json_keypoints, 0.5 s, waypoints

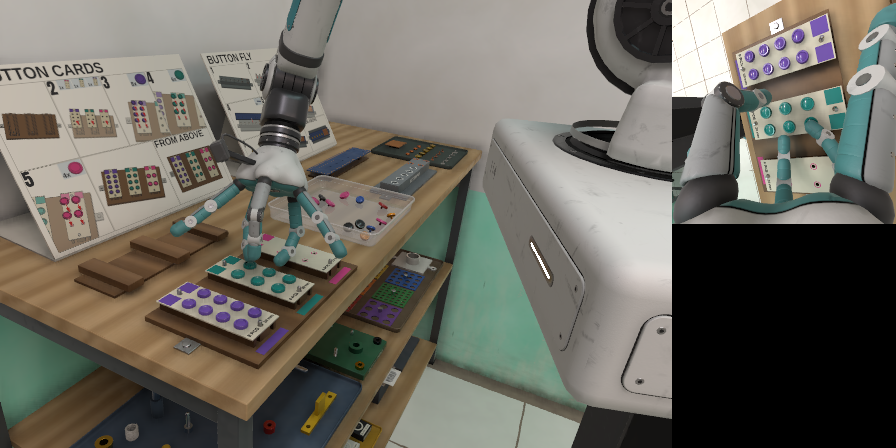R 426 -191 64, 1 53 -85, 0 -85 -53, 58, tips 0 -37 147, 111 -36 131, 22 30 146, -22 30 147, -113 -36 129. Base. Camera 264 410 393, 9 -91 -41, -99 -13 8
{"arm": {"points": [425.5, -255.0, 165.4, 426.2, -158.1, 84.7, 426.5, -223.9, 43.2], "thumb": [0.0, -36.8, 146.7], "index": [110.6, -35.7, 131.3], "middle": [21.6, 29.7, 146.5], "ring": [-21.7, 30.1, 146.6], "little": [-112.6, -36.4, 129.2]}, "base": [0.0, 0.0, 0.000]}

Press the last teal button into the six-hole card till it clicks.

{"arm": {"points": [425.9, -254.7, 157.2, 426.4, -157.8, 76.5, 426.7, -223.5, 35.0], "thumb": [0.0, -36.9, 146.7], "index": [113.8, -36.6, 128.0], "middle": [22.0, 29.7, 146.5], "ring": [-21.4, 29.9, 146.7], "little": [-113.1, -36.3, 128.7]}}
